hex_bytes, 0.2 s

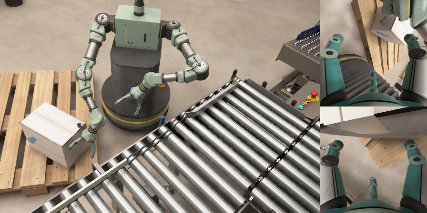R -348 1463 986, -43 87 -25, 77 49 41, 142, tips 0 -82 146, 71 41 147, -71 41 146. L -95 1247 1169, -60 78 -16, -64 -60 -48, 142, tips 0 82 146, 71 -41 146, -72 -41 146. Camera 1788, 6 73 68, 100 -9 0

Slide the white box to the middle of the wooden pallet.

88A79A83780180F81600080080080080080080080080080080080080080080080000B800800800800800800800800800
